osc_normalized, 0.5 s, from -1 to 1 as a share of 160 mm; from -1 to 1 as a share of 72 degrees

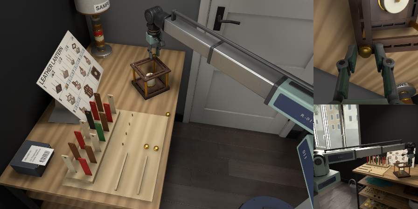R 809 -592 158, 0 0 -100, 77 63 0, 31. Base. Camera 604 458 917, 12 -66 -74, -98 -19 1

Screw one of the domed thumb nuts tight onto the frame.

[0.000, 0.000, 0.000, 0.000, 0.000, -0.003, 0.76, 0.000, 0.000, 0.000]
